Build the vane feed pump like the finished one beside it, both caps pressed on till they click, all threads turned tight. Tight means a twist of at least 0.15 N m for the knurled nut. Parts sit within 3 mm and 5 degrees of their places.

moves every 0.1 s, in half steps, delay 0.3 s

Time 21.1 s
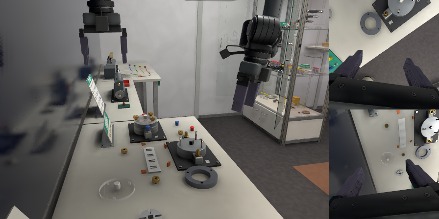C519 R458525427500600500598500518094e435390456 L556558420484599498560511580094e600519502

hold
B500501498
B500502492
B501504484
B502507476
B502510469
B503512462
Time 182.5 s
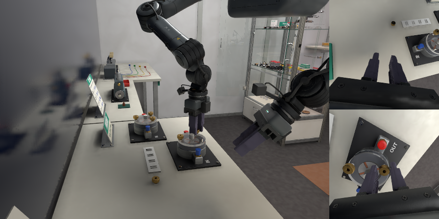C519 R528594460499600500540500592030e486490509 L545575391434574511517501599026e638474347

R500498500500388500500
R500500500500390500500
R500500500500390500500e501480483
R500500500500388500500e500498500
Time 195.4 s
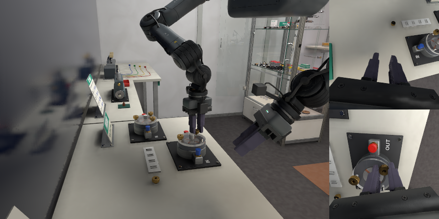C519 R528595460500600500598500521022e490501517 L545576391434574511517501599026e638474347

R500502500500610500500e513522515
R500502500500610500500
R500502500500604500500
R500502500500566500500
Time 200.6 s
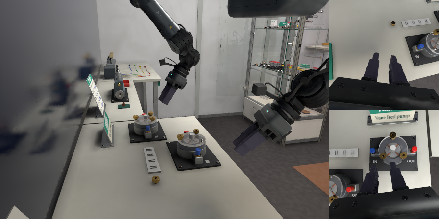C519 R497577498448584482467500594029e474467534 L545576391435575510515500599026e637475347

L424544519503446470500
L430542517505446471500
L432542516508446470500
L430540517511446472500
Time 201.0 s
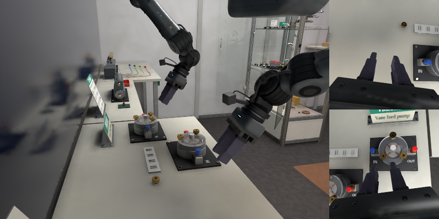C519 R497577498448584482467500594029e474467535 L529586395452587490478499597040e619492349

L427542523516444472500
L424544526518440471500
L418542532522438473500
L419536535526440477500
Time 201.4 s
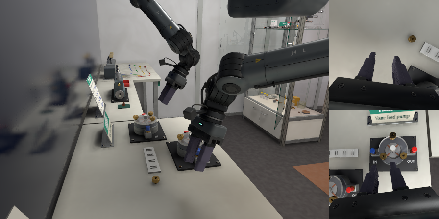C519 R497577498448584482467500594029e474467535 L514594398474595484444499583040e593511364

L427528532525448481500
L445516522518464486500
L462506515510478494500
L482504505
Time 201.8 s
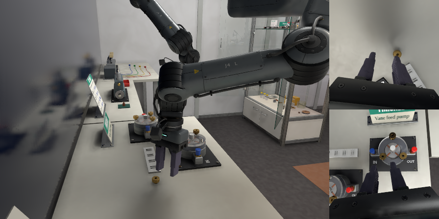C519 R497577498448584482467500594029e474467535 L497602405497600496414500551040e568515385

hold
L501500498
hold
hold
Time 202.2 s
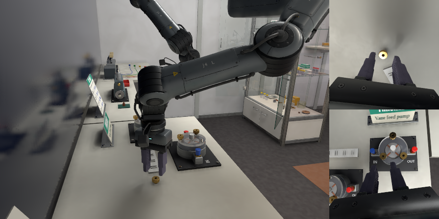C519 R497577498448584482467500594029e474467535 L492603408500600500409500542040e561513390

hold
L501504498
L503520499
L504534502502498501500
L503538504
L501532503
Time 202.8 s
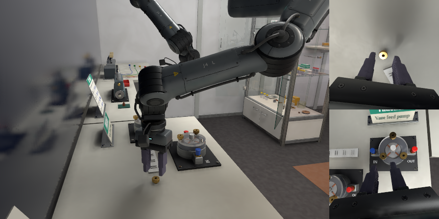C519 R497577498448584482467500594029e474467535 L492603407500600500409500542040e561514390

L500518500
L500506500
hold
L500500500500500500460
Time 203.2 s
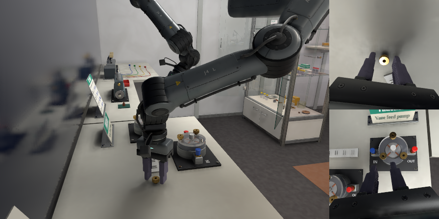C519 R497577498448584482467500594029e474467535 L492611408500600500409500541040e561515392

hold
L500500500
hold
hold
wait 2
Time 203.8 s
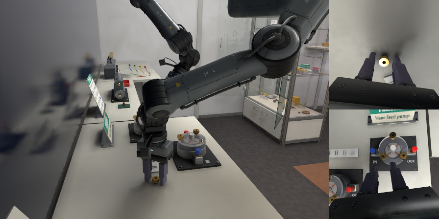C519 R497577498448584482467500594029e474467535 L492611408500600500409499541030e561515392

hold
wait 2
L502484501
L506466505500492500500
L523452522500460500500
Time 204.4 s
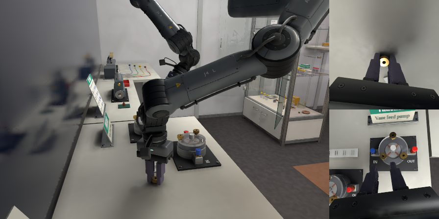C519 R497577498448584482467500594029e474467535 L492611408500600500409499541022e561515392

L539448539501428498500
L545458541501426498500
L536470535500438500500e523520507
L532474535500444500500e501486474
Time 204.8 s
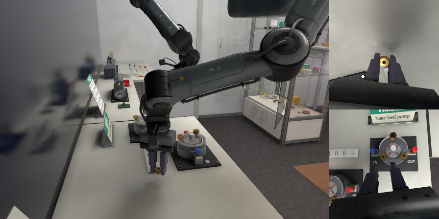C519 R497577498448584482467500594029e474467535 L497601412499600500401499514022e567518390

L537478538501440498500e486462451
L545478539501432498500e483458452
L554480546501428498500e488464461
L557482552501424498500e487470472
